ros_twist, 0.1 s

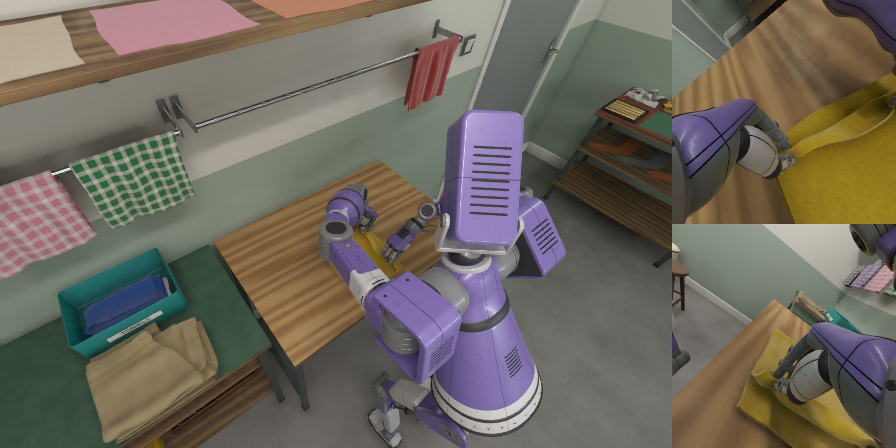R 349 -114 38, 0 29 -96, 0 96 29, 0, tips 16 44 122, 22 58 126, 4 55 125, -12 52 122. L 521 -119 40, 0 29 -96, 0 96 29, 0, tips 19 -44 122, 21 -60 126, 4 -54 124, -13 -53 122. Base. Camera -79 496 1052, 52 -41 -75, -60 -80 2

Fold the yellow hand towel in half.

right_twist: {linear: {x: 0.001, y: -0.009, z: 0.009}, angular: {x: -0.12, y: 0.00, z: 0.00}}
right_gripper: {position: 0.010}
right_thumb: {thumb_x: 0.000, thumb_y: 0.025, thumb_z: 0.003}
right_index: {index_x: 0.002, index_y: -0.036, index_z: 0.001}
right_middle: {middle_x: 0.005, middle_y: -0.034, middle_z: 0.004}
right_ring: {ring_x: 0.000, ring_y: 0.000, ring_z: 0.000}
left_twist: {linear: {x: -0.003, y: -0.010, z: 0.009}, angular: {x: -0.15, y: -0.04, z: -0.03}}
left_gripper: {position: 0.010}
left_thumb: {thumb_x: -0.008, thumb_y: -0.022, thumb_z: 0.002}
left_index: {index_x: 0.008, index_y: 0.040, index_z: 0.002}
left_middle: {middle_x: 0.001, middle_y: 0.034, middle_z: 0.004}
left_ring: {ring_x: -0.010, ring_y: 0.013, ring_z: 0.009}
cmd_vel: {linear: {x: 0.000, y: 0.000}, angular: {z: 0.00}}
